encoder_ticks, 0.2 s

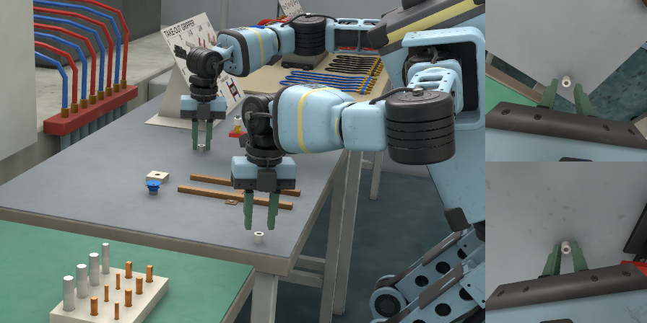R joints 118 5 -102 58 -85 79 -57, 609 -26 18, 0 0 -100, -94 -35 0, 21. L joints 108 94 -90 129 83 -81 -30, 342 431 39, 0 0 -100, -91 -41 0, 32. Torso joints 370. Base. Camera 68 1643 581, 24 -92 -32, -96 -27 6
3390,2102,886,2710,1084,2942,1396,21,3280,3113,1027,3520,2996,1127,1712,32,370,0,0,2048

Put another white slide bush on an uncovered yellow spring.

3390,2102,886,2710,1084,2942,1395,10,3280,3113,1027,3519,2996,1127,1712,32,370,0,0,2048
